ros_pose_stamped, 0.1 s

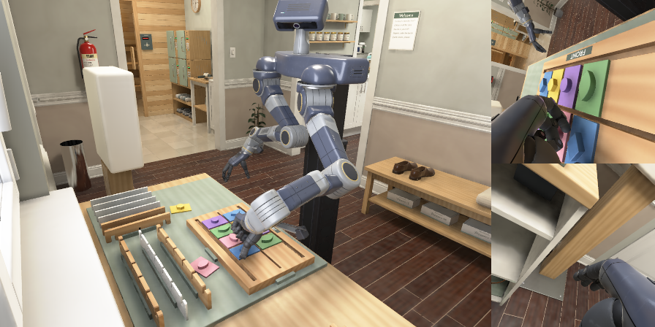R 211 -240 786, 0 0 -100, 100 0 0, 96, tips 15 -12 123, 21 106 124, 4 106 125, -13 107 122, -28 104 102. L 420 453 900, 37 -16 -91, 40 92 0, 24, tips 16 -20 106, 17 -75 108, 6 -43 74, -10 -40 66, -22 -40 59. Base. Camera 656 1145 1448, -31 -87 -37, -94 33 1
right_pose: {position: {x: 0.2113, y: -0.2399, z: 0.7858}, orientation: {x: -0.708, y: -0.706, z: 0.001, w: 0.001}}
right_gripper: {position: 0.0960}
right_thumb: {thumb_x: 0.0150, thumb_y: -0.0121, thumb_z: 0.1231}
right_index: {index_x: 0.0211, index_y: 0.1057, index_z: 0.1242}
right_middle: {middle_x: 0.0040, middle_y: 0.1063, middle_z: 0.1253}
right_ring: {ring_x: -0.0125, ring_y: 0.1067, ring_z: 0.1216}
right_little: {little_x: -0.0281, little_y: 0.1044, little_z: 0.1022}
left_pose: {position: {x: 0.4198, y: 0.4532, z: 0.8999}, orientation: {x: 0.199, y: 0.957, z: -0.043, w: 0.204}}
left_gripper: {position: 0.0243}
left_thumb: {thumb_x: 0.0163, thumb_y: -0.0196, thumb_z: 0.1060}
left_index: {index_x: 0.0168, index_y: -0.0746, index_z: 0.1077}
left_middle: {middle_x: 0.0057, middle_y: -0.0433, middle_z: 0.0741}
left_ring: {ring_x: -0.0099, ring_y: -0.0398, ring_z: 0.0656}
left_little: {little_x: -0.0219, little_y: -0.0401, little_z: 0.0587}
base: {forward: 0.0000, left: 0.0000, turn_left: 0.000}

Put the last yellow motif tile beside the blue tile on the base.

left_pose: {position: {x: 0.4205, y: 0.4525, z: 0.9067}, orientation: {x: 0.197, y: 0.958, z: -0.043, w: 0.204}}
left_thumb: {thumb_x: 0.0162, thumb_y: -0.0197, thumb_z: 0.1059}
left_index: {index_x: 0.0170, index_y: -0.0741, index_z: 0.1080}
left_middle: {middle_x: 0.0057, middle_y: -0.0434, middle_z: 0.0742}
left_ring: {ring_x: -0.0099, ring_y: -0.0399, ring_z: 0.0662}
left_little: {little_x: -0.0214, little_y: -0.0397, little_z: 0.0592}
base: {forward: -0.0002, left: 0.0000, turn_left: 0.000}
